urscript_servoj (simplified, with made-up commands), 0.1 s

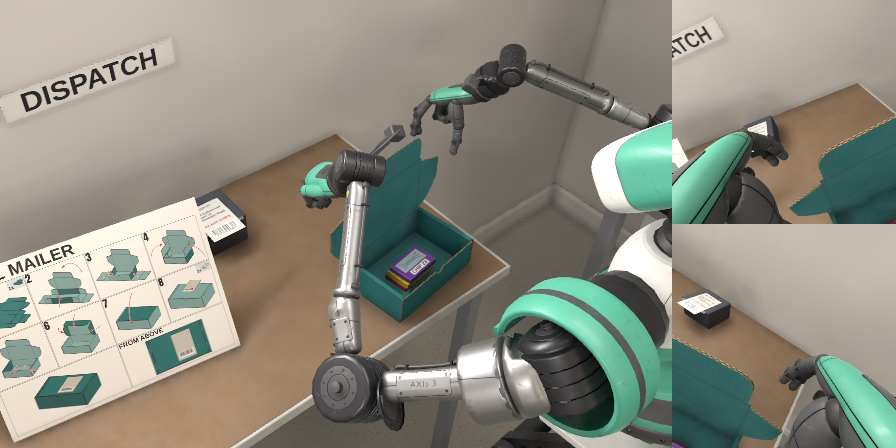R joints 69 46 -53 96 64 -72 41, 578 -152 242, -3 26 -97, 99 11 0, 78, tips 15 0 125, 24 93 126, 6 93 126, -10 40 67, -21 40 59. L joints 53 35 -35 107 42 -90 52, 550 130 245, 3 -26 -97, -100 -10 0, 78, tips 15 0 125, 24 -93 126, 6 -93 125, -10 -40 66, -21 -39 59. Torso joints 326. Base. Camera -189 781 1137, 54 -48 -69, -65 -76 1
right: servoj([1.1977, 0.8042, -0.9266, 1.6803, 1.1127, -1.2584, 0.7069])
right: rq_move(48)
right: set_thumb([0.015, 0.000, 0.125])
right: set_index([0.024, 0.093, 0.126])
right: set_middle([0.006, 0.093, 0.126])
right: set_ring([-0.010, 0.040, 0.067])
right: set_little([-0.021, 0.040, 0.059])
left: servoj([0.9284, 0.6074, -0.6046, 1.8684, 0.7290, -1.5661, 0.9089])
left: rq_move(48)
left: set_thumb([0.015, 0.000, 0.125])
left: set_index([0.024, -0.093, 0.126])
left: set_middle([0.006, -0.093, 0.125])
left: set_ring([-0.010, -0.040, 0.066])
left: set_little([-0.021, -0.039, 0.059])
set_torso([0.326])
set_base([0.000, 0.000, 0.0000])

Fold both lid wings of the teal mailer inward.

right: rq_move(49)
right: set_thumb([0.015, 0.001, 0.125])
right: set_ring([-0.010, 0.041, 0.066])
left: rq_move(39)
left: set_thumb([0.015, 0.003, 0.125])
left: set_index([0.023, -0.097, 0.126])
left: set_middle([0.006, -0.095, 0.125])
left: set_ring([-0.010, -0.039, 0.071])
left: set_little([-0.021, -0.039, 0.060])
